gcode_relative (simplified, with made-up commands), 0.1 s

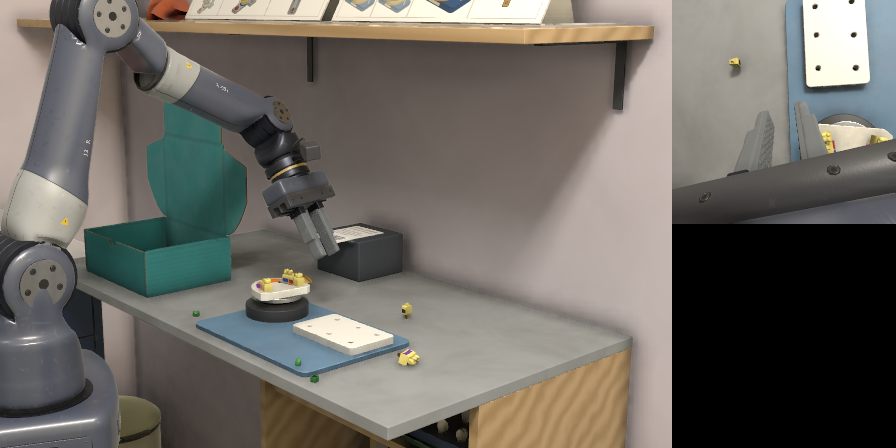R 511 77 111, 30 -43 -85, -83 -56 -1, 23. Camera 71 -1333 480, 30 93 -22, 95 -31 0

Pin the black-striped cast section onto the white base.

G91 G1 X18.6 Y-9.8 Z-5.7 A2.3 B1.7 C-1.6 S23.2
